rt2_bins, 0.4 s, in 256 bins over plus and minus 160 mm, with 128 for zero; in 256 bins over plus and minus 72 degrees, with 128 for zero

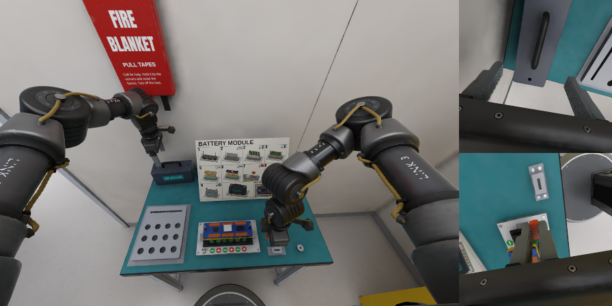R 326 -150 107, 0 0 -100, -100 -1 0, 11. L 669 304 163, 1 0 -100, -100 -9 0, 90. Base. Head -2 45. Camera 132 -3 708, 71 -2 -70, -3 -100 0

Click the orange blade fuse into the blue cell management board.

0 151 186 160 128 128 128 255 128 128 128 128 128 128 47 128 128 128 128 128
